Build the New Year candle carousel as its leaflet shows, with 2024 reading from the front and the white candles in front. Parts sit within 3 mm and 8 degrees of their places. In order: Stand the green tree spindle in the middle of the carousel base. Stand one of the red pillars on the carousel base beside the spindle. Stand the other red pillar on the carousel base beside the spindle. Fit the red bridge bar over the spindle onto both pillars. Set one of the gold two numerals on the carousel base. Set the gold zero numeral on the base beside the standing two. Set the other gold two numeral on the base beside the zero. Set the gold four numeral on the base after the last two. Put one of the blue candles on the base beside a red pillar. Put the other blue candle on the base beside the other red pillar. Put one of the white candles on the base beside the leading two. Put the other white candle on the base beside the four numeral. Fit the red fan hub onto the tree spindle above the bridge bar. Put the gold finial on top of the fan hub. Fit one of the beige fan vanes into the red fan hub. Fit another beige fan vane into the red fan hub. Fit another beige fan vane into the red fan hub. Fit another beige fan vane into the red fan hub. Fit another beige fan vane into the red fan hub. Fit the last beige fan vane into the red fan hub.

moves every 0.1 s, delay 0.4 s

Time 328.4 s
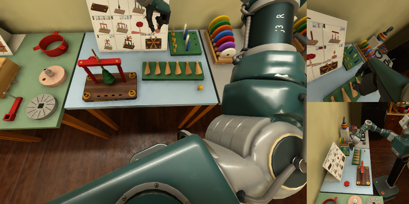C566 R511595387499600500591500542004t515532624i516558625m506543573r490540565l479539559e558532335

R530534519500518500500
R522526514500513500500
R514518508501509499500
R507509503
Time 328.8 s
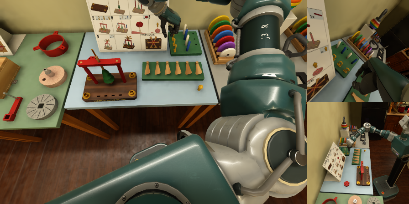C566 R527611397500600500599500512006t515531625i515561625m506544574r490540566l479539560e558541337

R502502500500502500500
R500499499
R500499499500500500500
hold
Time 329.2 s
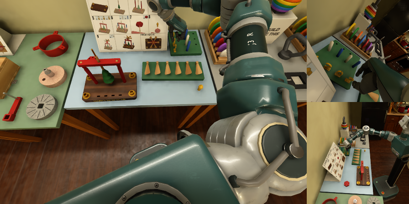C566 R534619402501600500600499498006t515531625i515561625m506544574r490540566l479539560e555547338

hold
hold
hold
hold
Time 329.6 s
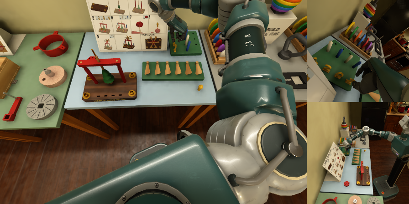C566 R535619402501600500600499497006t515531625i515561625m506544574r490540566l479539560e555547338

hold
R499505497500499500500
R500511496t500502500i500499501
R500514497500499501500t500504499i500499500m500500499r500500499l500500499
R500513498t500501500i500499500m500500499r500499500l500499500
R500508498m500500501r500499500
Rm500500501r500500501
R499499499r500501500
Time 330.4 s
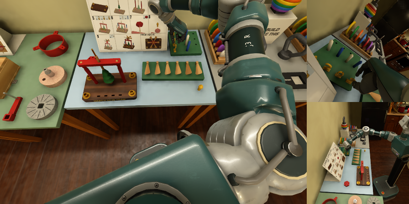C566 R535622402500600500600500498005t515532625i515561626m506544574r490540566l479539560e555549339

Rt500504500i500497500l500501500
Rt500506500i501495500
Rt500506500i501495500
Rt500506500i501495500
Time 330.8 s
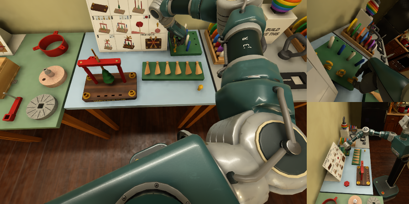C566 R535625402500600500600500499004t515533625i516561625m506544575r490540566l479538560e555550339

Rt500502499i500498499
Rt500502499i500498499m500500498r500500499l500500499
Rr500500498l500500498
Rm500500498
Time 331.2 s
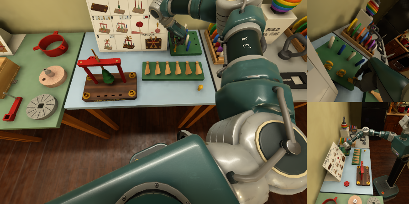C566 R535625402500600500600500499000t515538625i516557626m506544575r490541566l478539560e555550339

Rm500500498
hold
hold
R500490498
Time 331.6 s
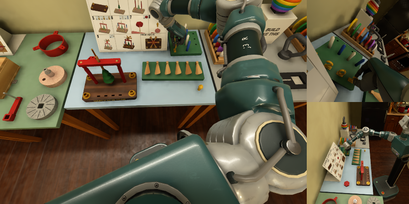C566 R535625402500600500600500499000t515538625i516556626m506544572r490540564l478539558e555550339

R499479497
R497463491501497500500e510478496
R493453480500494499500
R487451463500489500500
R480459449500484500500
R475474442500481500500
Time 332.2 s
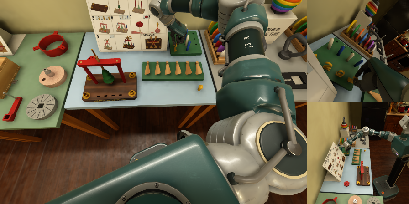C566 R534618400500600500600500500000t515538625i516556626m506544571r490540564l478539558e558546337

R471488440499479500500e513488492
R468497442499479500500e504491496
R465500445499479500500e495493500
R462500449499479500500
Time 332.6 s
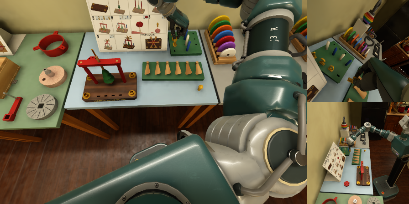C566 R528602385499600501599500517000t515538625i516556626m506544571r490540564l478539558e568536333

R460501452499479500500
R457501455499479500500e472493508
R455501458499479500500e463482506
R453500461499479500500e458482505
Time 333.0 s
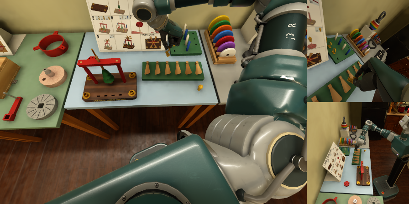C566 R513600361500600501587500548000t515538625i516556626m506544571r490540564l478539558e567532333

R451500464499479500500e455488504
R449500468499479500500e455495504
R447500472499479500500e452497501
R443500475499479501500e452498499
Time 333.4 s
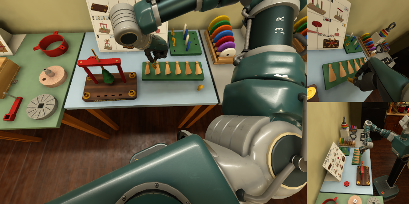C566 R497601345500600501572500570000t515538625i516556626m506544571r490540564l478539558e552526335

R441501477499479501500
R439506480499479500500
R437515484500479500500
R436530487500480501500
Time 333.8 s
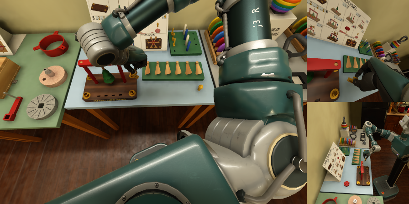C566 R476601333501600500548500588000t515538625i516556626m506544571r490540564l478539558e532524336

R439542490500481501500
R453539494500486501500
R469528497500491501500
R486514499500495501500
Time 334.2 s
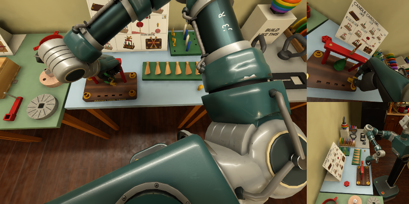C566 R447608326501600499516501599000t515538625i516556626m506544571r490540564l478539558e511530333

hold
R500500500
hold
hold
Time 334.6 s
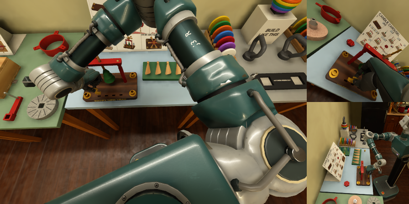C566 R433620324502600499501501600000t515538625i516556626m506544571r490540564l478539558e501539331

hold
hold
hold
hold
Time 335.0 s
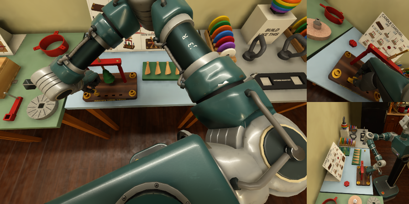C566 R432620324501600499500501600000t515538625i516556626m506544571r490540564l478539558e501540331

R501501498500497501500
R502503498500495502500
R502504499500495502500
R501504499
R500504499
R499505499
hold
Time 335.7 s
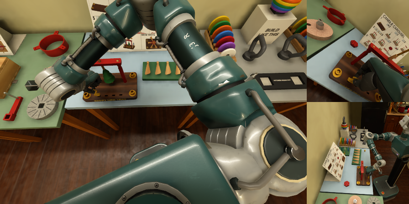C566 R433621324499600499495501600000t515538625i516556626m506544571r490540564l478539558e502540332

hold
hold
hold
hold
